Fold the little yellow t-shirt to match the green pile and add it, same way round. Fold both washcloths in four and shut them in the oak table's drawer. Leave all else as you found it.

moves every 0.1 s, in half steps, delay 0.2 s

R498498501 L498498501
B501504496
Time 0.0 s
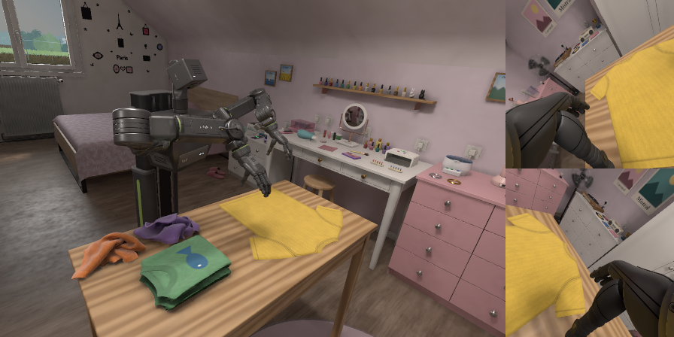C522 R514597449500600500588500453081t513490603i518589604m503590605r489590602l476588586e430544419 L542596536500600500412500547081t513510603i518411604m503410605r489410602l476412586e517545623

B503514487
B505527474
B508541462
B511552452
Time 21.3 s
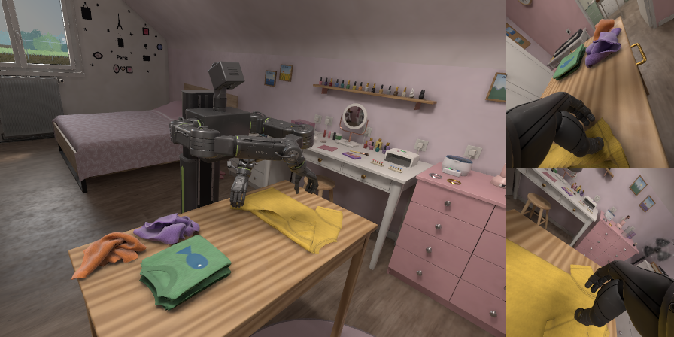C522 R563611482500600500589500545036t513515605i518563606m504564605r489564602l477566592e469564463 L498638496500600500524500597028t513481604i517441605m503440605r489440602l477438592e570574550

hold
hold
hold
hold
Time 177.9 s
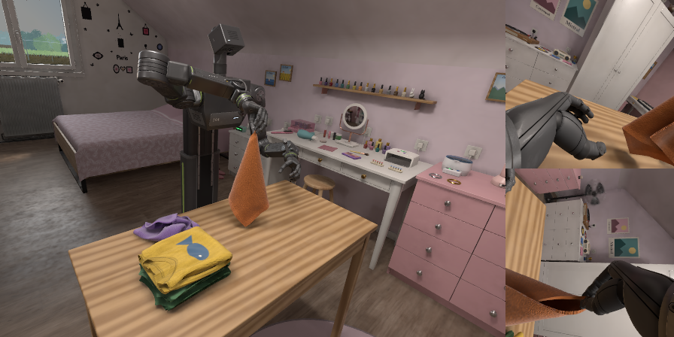C522 R513554471495570428596483477000t511531605i514542605m504543607r490538602l477539592e427510473 L550607513439534429424500565038t513486605i517435605m503436605r490435602l477435591e525613623

L451478464497502503500t500496500i500505500m500505500r500504500e501502475
L448478460i500504500m500504500e500502471
L447480456497504503500t500497500m500501500e502500468
L444484453t501491498i500505499m500503499e506500467
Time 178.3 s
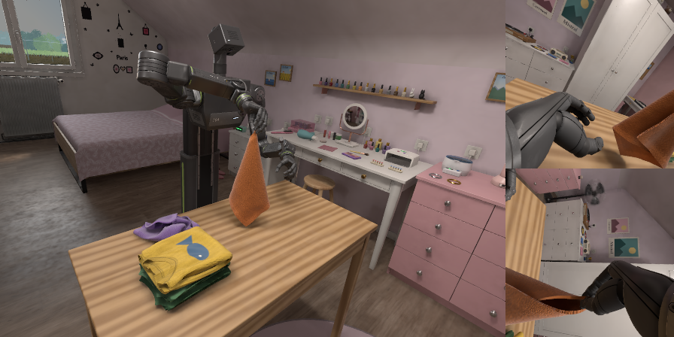C522 R513554471495570428596483477000t511531605i514542605m504543607r490538602l477539592e427510473 L543604507438532429425500566027t513481604i517441605m503441605r490441602l477440591e525614620

L443488451497504503500t500499500i500501500m500501500e510498466
L445492451497502503500t500494499i500503500m500502500e510500466
L448496452497502503500t499504501i500498501m500499501e509498464
L450500451497502503500i500499500m500501500e509498464
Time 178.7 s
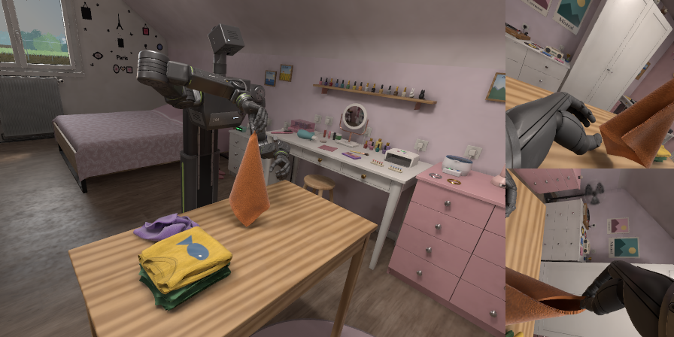C522 R513554471495570428596483477000t511531605i514542605m504543607r490538602l477539592e427510473 L534601500436530429426500567018t513475603i517445605m503443605r490443602l477441591e525614615

L450504453497502503500t500504501i500499500e509496464
L455506456497502503500e511496466
L459508461497502503500e510494468
L466508466496502501500
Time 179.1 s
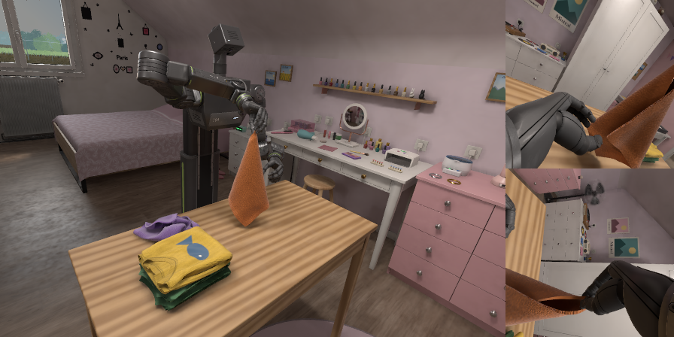C522 R513554471495570428596483477000t511531605i514542605m504543607r490538602l477539592e427510473 L526601492435528430427500568022t512478604i517443605m503443605r490443602l477441591e526614609

L471508470496502501500
L480504480
hold
L496500499
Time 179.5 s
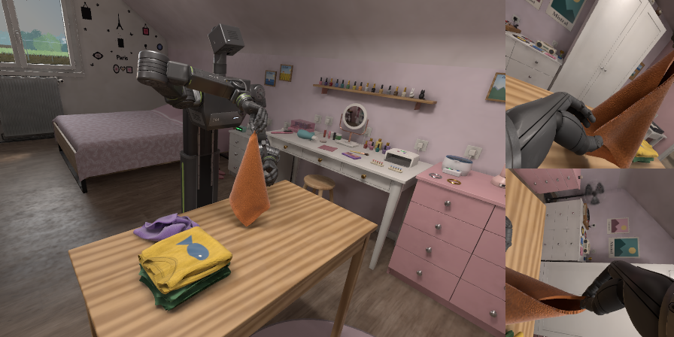C522 R513554470495570428596483477000t511531605i514542605m504543607r490538602l477539592e427510473 L520603486434526430427500569022t513478605i517443605m504444605r490443602l477441591e527613605

hold
hold
hold
hold
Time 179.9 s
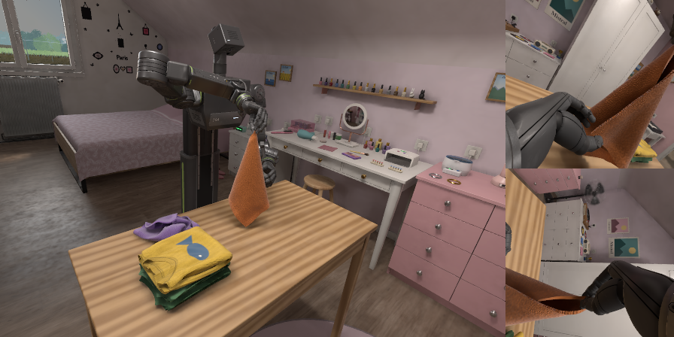C522 R513554470495570428596483477000t511531605i514542605m504543607r490538602l477539592e427510473 L519603484433526430428500569022t513478605i517443605m504444605r490443602l477441591e526613604

L501498504
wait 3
L501498502
hold
hold
L500500500
L499502496
L497504490
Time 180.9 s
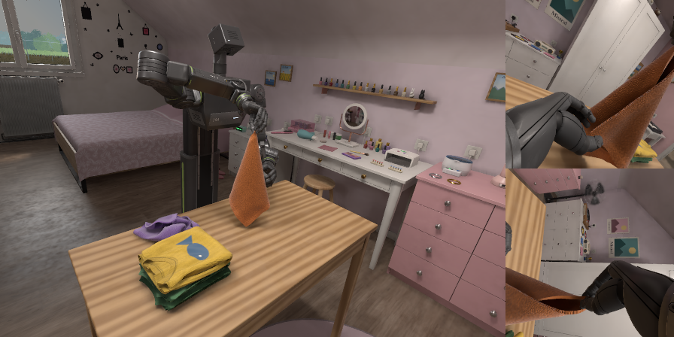C522 R513554470495570428596483477000t511531605i514542605m504543607r490538602l477539592e427510473 L519603484433526430428500569022t513478605i517443605m504444605r490443602l477441591e526613604

L495504489
L494504487
L492504486
R499498504 L488504487
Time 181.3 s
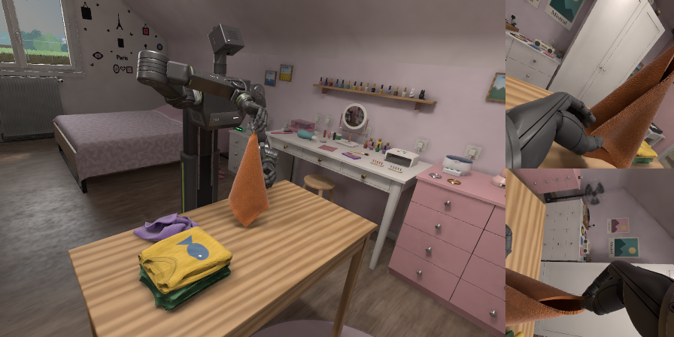C522 R513554470495570428596483477000t511531605i514542605m504543607r490538602l477539592e427510473 L519604483433525430428500569022t513478605i517443605m504444605r490443602l477441591e526613602

L484504488
L483504490
L483504490
L483502492
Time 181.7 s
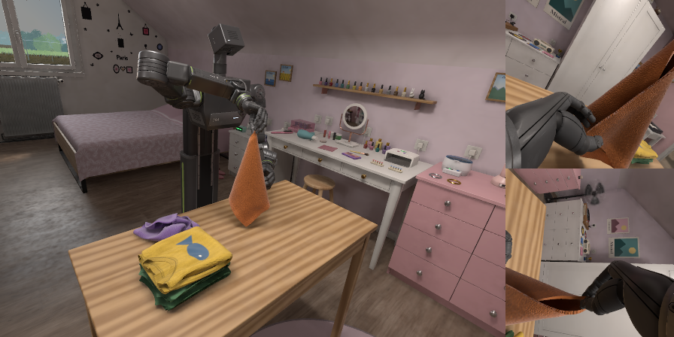C522 R513554471495570428596483477000t511531605i514542605m504543607r490538602l477539592e427510473 L517604480433525430428500569022t513478605i517443605m504444605r490443602l477441591e525613600

L483502492
L486502493
L487502497
L491500498
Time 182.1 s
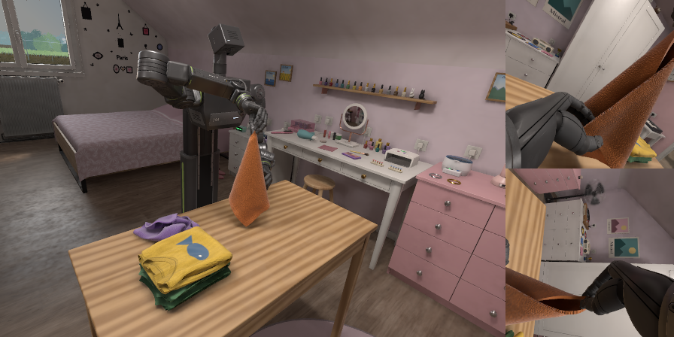C522 R513554471495570428596483477000t511531605i514542605m504543607r490538602l477539592e427510473 L514605479433526430428500569022t513478605i517443605m504444605r490443602l477441591e522613599

hold
hold
hold
hold
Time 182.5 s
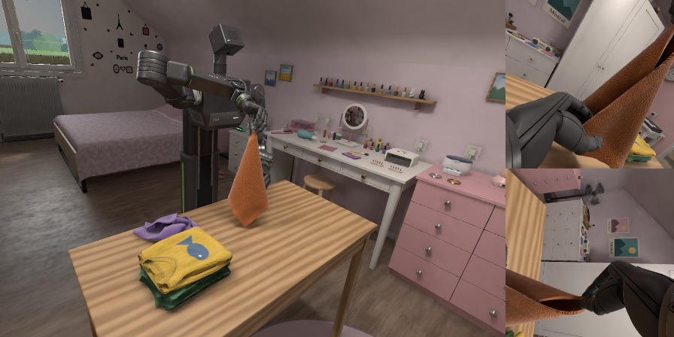C522 R513554471495570428596483477000t511531605i514542605m504543607r490538602l477539592e427510473 L513605478433526430428500569022t513478605i517443605m504444605r490443602l477441591e521613598

hold
L499498502t500497500i500501500m500502500r500502500l500502500
L497498503t500494500i500504500m500505500r500505500l500505500
hold
Lt500495500i500504500m500505500r500505500l500505500
Lt500495500i500504500m500505500r500505500l500505500
Lt500495500i500504500m500505500r500505500l500505500
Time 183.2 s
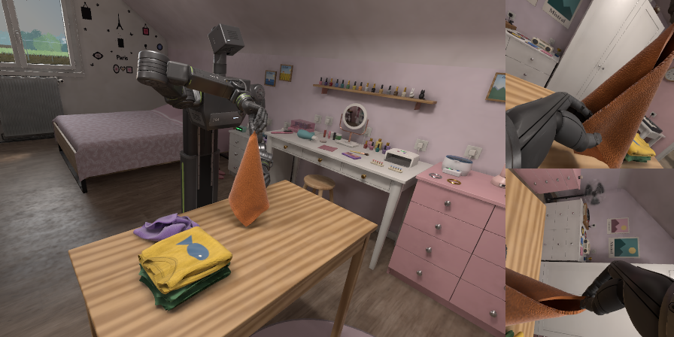C522 R513554471495570428596483477000t511531605i514542605m504543607r490538602l477539592e427510473 L513605478433526430428500569013t513473605i517447605m504448605r490447602l477446591e520613598

Lt500495500i500504500m500505500r500505500l500505500
Lt500495500i500505500m500505500r500505500l500505500
Lt500495500i500505500m500505500r500505500l500505500
Lt500494500i500505500m500505500r500505500l501505500
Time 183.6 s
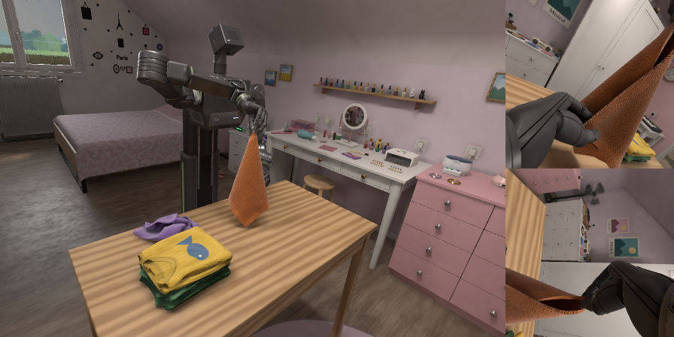C522 R513554471495570428596483477000t511531605i514542605m504543607r490538602l477539592e427510473 L513605478433526430428500569003t513468605i517451605m504454605r490453602l476451592e520613598

Lt500492499i500506499m500506499r500505500l501505500
Li500507499m500507499r500505500l501505500
Lt500495498i500508498r500504500
Lm500504498l500502500
